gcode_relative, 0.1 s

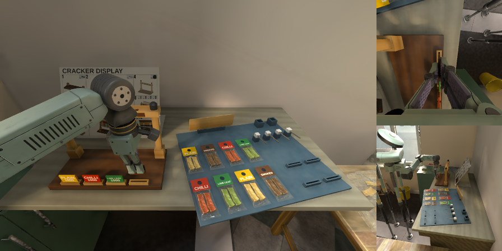R 595 8 104, -1 -1 -100, -94 34 0, 4. Base. Head -20 36. Camera 238 -30 494, 76 -28 -59, -34 -94 0

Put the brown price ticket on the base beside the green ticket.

G91 G1 X0.1 Y0.6 Z-6.7 A0.0 B0.0 C0.0 S0.0
